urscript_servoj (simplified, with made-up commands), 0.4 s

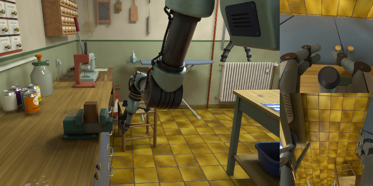R joints 57 0 58 0 -115 -90, 656 -238 1162, 0 0 -100, 0 100 0, 126, tips 0 -75 146, 12 74 147, -12 74 147. L joints 13 8 76 -11 -87 -6, 492 368 879, 2 31 -95, -100 8 0, 20, tips 0 18 146, 12 -20 147, -12 -19 146. Torso joints 894. Camera -419 437 1315, 95 -14 -28, -15 -99 1
right: servoj([0.9892, 0.0000, 1.0198, -0.0003, -2.0079, -1.5709])
right: rq_move(0)
right: set_thumb([0.000, -0.075, 0.146])
right: set_index([0.012, 0.074, 0.147])
right: set_middle([-0.012, 0.074, 0.147])
left: servoj([0.2224, 0.1348, 1.3253, -0.1846, -1.5185, -0.0975])
left: rq_move(214)
left: set_thumb([0.000, 0.018, 0.146])
left: set_index([0.012, -0.020, 0.147])
left: set_middle([-0.012, -0.019, 0.146])
set_torso([0.894])

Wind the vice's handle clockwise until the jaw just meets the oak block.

right: servoj([0.9888, 0.0000, 1.0210, -0.0003, -2.0087, -1.5709])
left: servoj([0.2389, 0.1284, 1.2661, -0.1912, -1.4750, -0.0897])
left: rq_move(247)
left: set_thumb([0.000, 0.008, 0.146])
left: set_index([0.012, -0.012, 0.147])
left: set_middle([-0.012, -0.012, 0.146])
